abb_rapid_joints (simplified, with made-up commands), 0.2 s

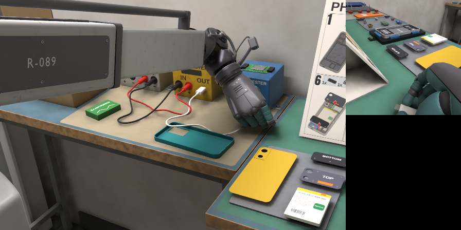R joints -1 73 283 -44 -93 163, 757 -156 11, 31 -45 -84, -82 -57 0, 0, tips 18 36 104, 19 59 104, 7 33 75, -8 29 68, -17 31 60. Torso joints 715. Base. Camera -91 -433 505, 75 48 -46, 50 -86 -8
MoveAbsJ [-0.6,72.9,283.3,-44.4,-92.7,163.5], v10, fine, tool0;
g_MoveTo 0.0;
Set_thumb [17.9,35.8,104.3];
Set_index [19.1,58.8,104.3];
Set_middle [6.7,33.2,74.7];
Set_ring [-7.9,29.3,68.1];
Set_little [-16.7,30.8,60.0];
Set_torso [715.0];
Set_base [0.0,0.0,0.0];

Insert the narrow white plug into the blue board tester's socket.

MoveAbsJ [-0.5,74.7,272.1,-45.3,-92.6,160.5], v300, fine, tool0;
Set_thumb [17.9,42.8,100.3];
Set_index [20.1,50.8,99.3];
Set_middle [6.6,32.7,72.7];
Set_ring [-7.9,29.3,64.6];
Set_little [-16.2,30.8,59.4];
